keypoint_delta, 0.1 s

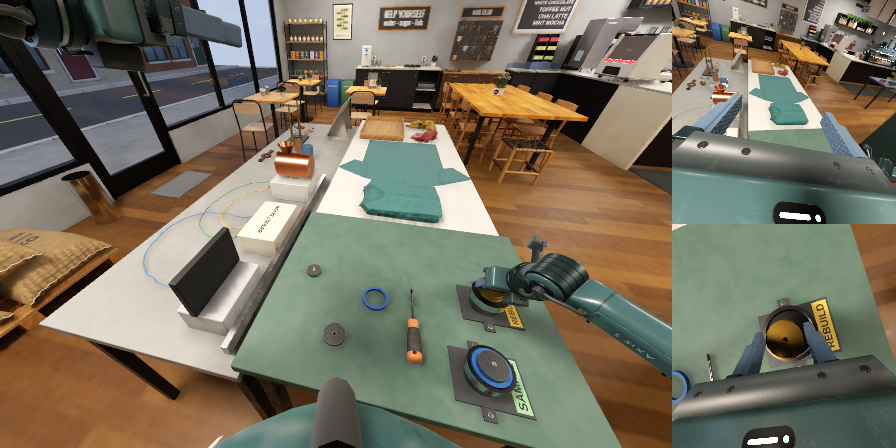R 393 481 357, 15 84 52, 96 1 -28, 54. L -175 -5 376, 47 17 87, 88 -1 -47, 110. Base. Camera 570, 0 62 79, 100 0 0

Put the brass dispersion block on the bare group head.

R500502499509500497491500503 L500500500 B500500500
